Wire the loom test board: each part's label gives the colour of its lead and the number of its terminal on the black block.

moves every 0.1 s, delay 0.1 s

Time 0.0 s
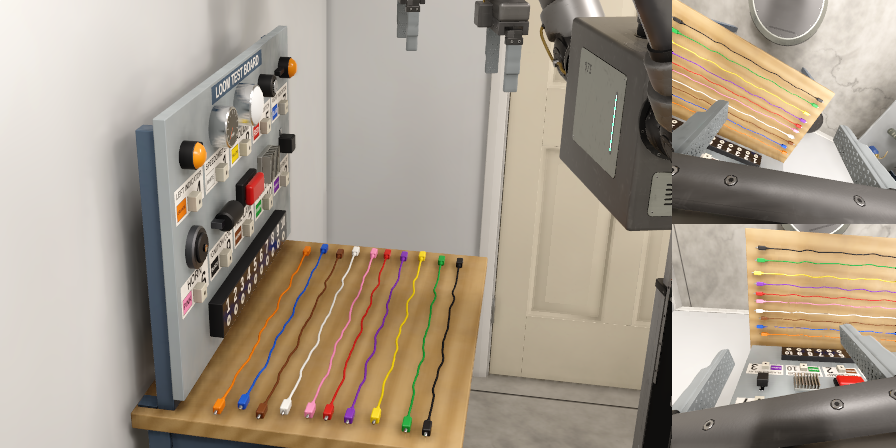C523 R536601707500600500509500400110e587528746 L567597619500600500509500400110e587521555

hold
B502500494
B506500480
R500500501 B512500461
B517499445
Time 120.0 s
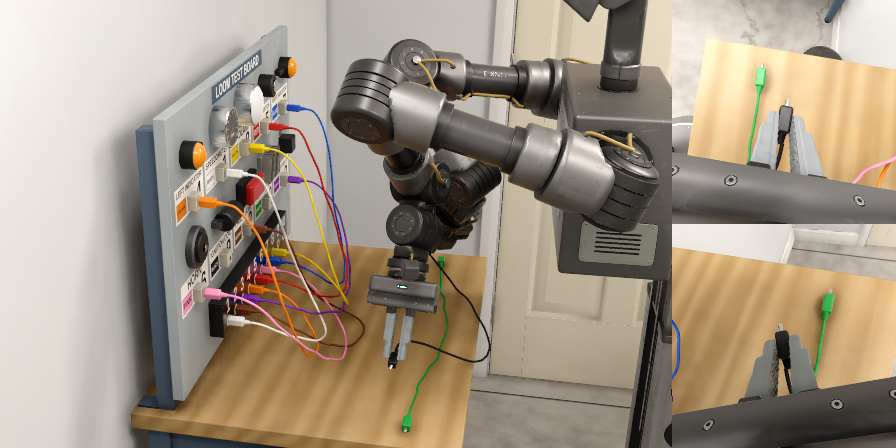C523 R542706700465577554588507547013e537604680 L522700593478590462410496543013e517591587

R460480471498466504500e507477497 L475468535514534500500
R466481470498466504500 L482469532512535501500
R473481469497464504500 L489469532511536502500
R483482470497465504500e506481503 L497472527509536503500
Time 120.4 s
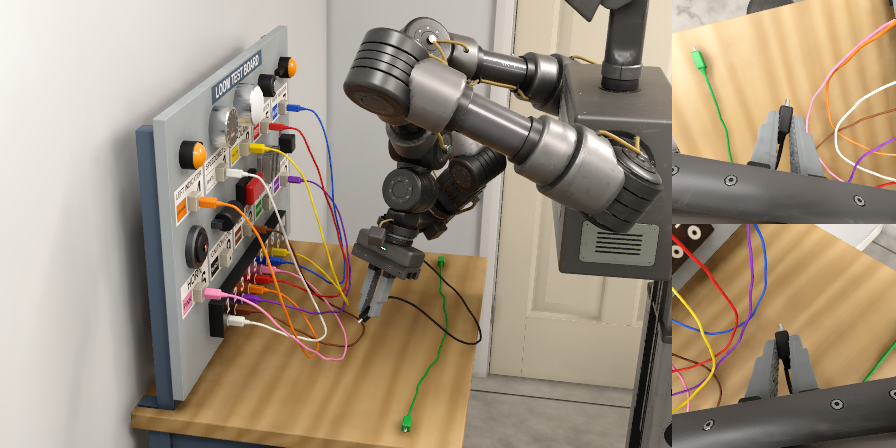C523 R530699689443576532561512579013e539596680 L514689605467594489435486575013e521581570

R489485474497467504500e503484510 L500476523507536506500
R486490481498474503500e496491533 L493484518507536509500
R478495491498483501500 L481492515507535511500
R460499502499492501500 L459498515507532513500
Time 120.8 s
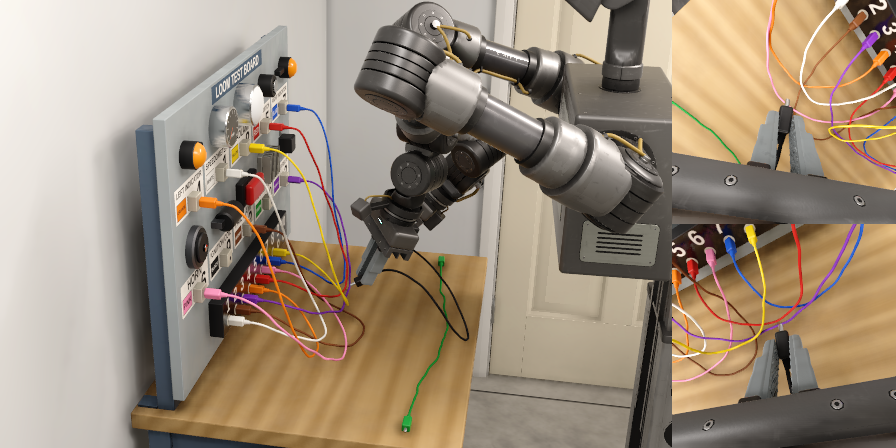C523 R524693679432573504524517596013e538592692 L513680614459590517480473594013e523584552

R445501510499497500500 L441501514506527515500e500549440
R436501515 L430501513505517515500e499542462
R435500518 L428500514504507514500e495532486
R440504521 L432499517503500513500e490524506
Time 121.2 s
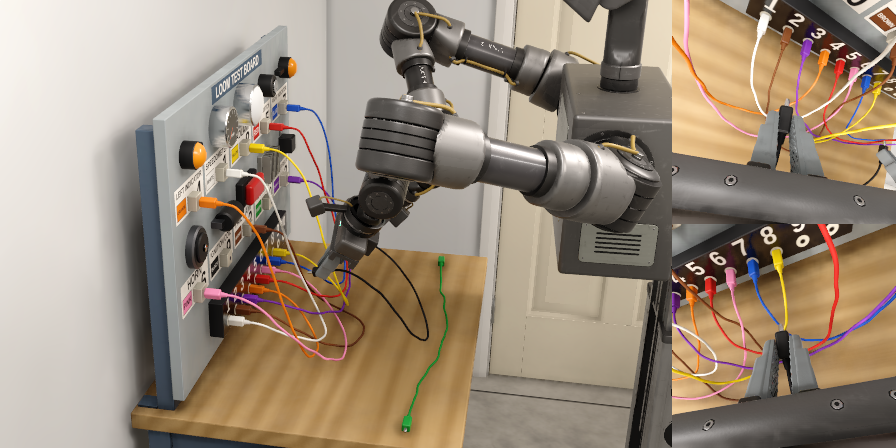C523 R502694683432573501519517597013e538598727 L489680619452579537516466593013e522600537

R447511524 L441501517502497511500e489518514
R465518527 L460501516502497508500e490512517
R485523527e508532535 L481501515502498505500e493506515
R499522523e509533533 L496500511501499503500
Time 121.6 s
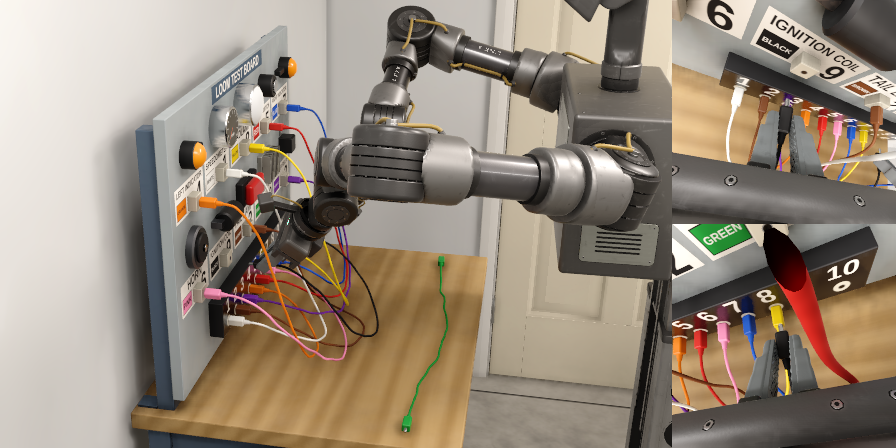C523 R484698692432573500519517597013e541608742 L468680625441571538518466592013e518605542

R504516517e507524523 L501499508
R503508509e504510511
Re501505504
L500501499
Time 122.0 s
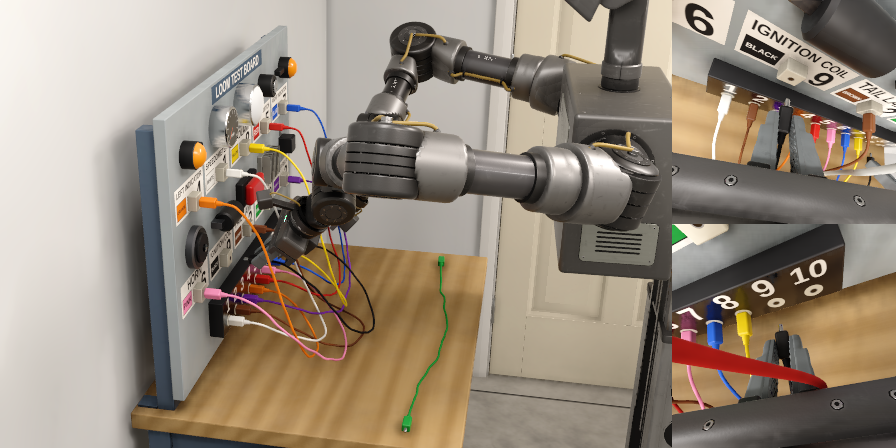C523 R485704698432573500519518597013e543615748 L468680628439570538518466592013e518605544

hold
L501500501
hold
hold
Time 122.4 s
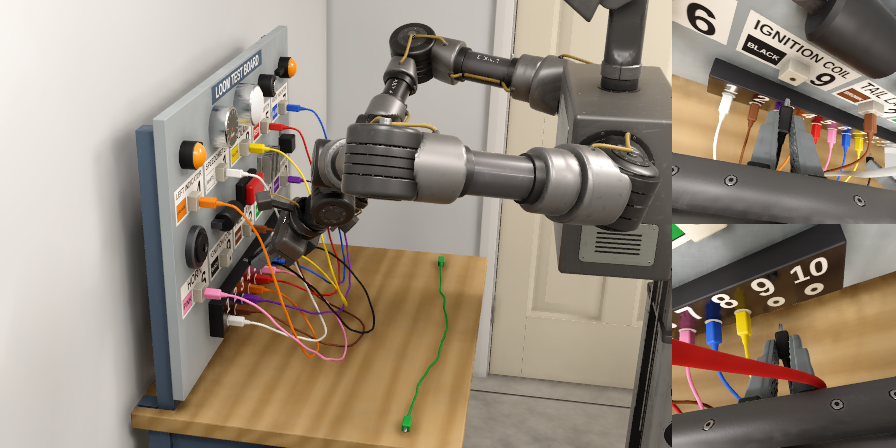C523 R484704698432573500519518597013e543615748 L468680628439570538518466592013e518605544

L501500500
hold
hold
hold
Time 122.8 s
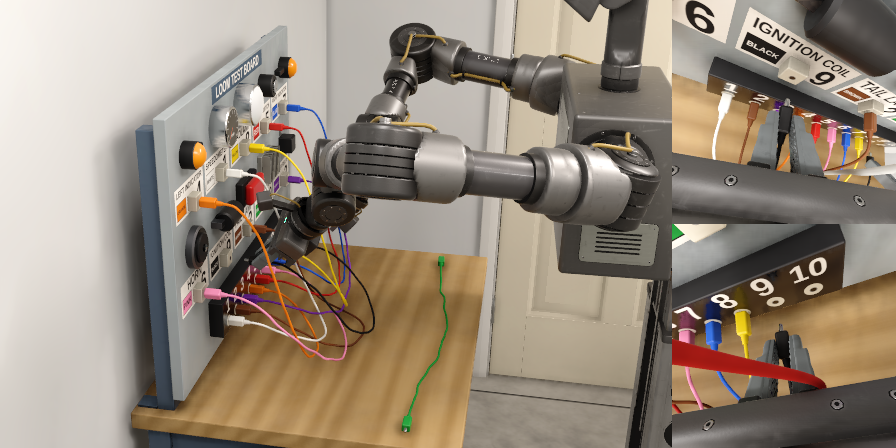C523 R484704697432573500519518597013e543615748 L468680628439570538518466592013e517605544

R498499500 L498499501
R495499500 L495499502
R490499501 L490499503
R485499503 L486500503
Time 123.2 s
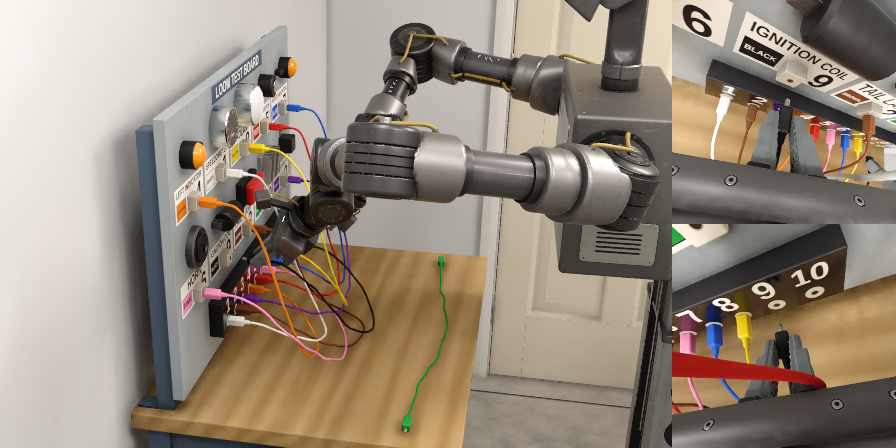C523 R482704698432573500519518597013e543615748 L466680629439570538518466592013e517605545

R482499504 L482500504
R481500504 L481500504
R481500504 L480499504
R482500504500500501500 L481499505
